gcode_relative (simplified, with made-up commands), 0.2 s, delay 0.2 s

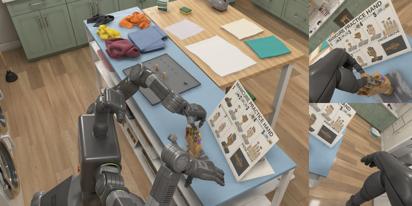R 412 -401 322, 0 0 -100, 100 0 0, 96, tips 15 -12 123, 21 106 124, 4 106 125, -13 107 122, -28 104 102. L 503 -94 264, 5 2 -100, -97 -22 -5, 1, tips 15 -34 124, 16 -55 125, 7 -45 63, -10 -42 56, -22 -42 51. Base. Camera 146 -986 1296, 14 72 -68, 97 -24 -5

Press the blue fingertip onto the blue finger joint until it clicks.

T2 G91 G1 X0.1 Y0.5 Z-5.1 A0.0 B0.0 C0.0 S0.0
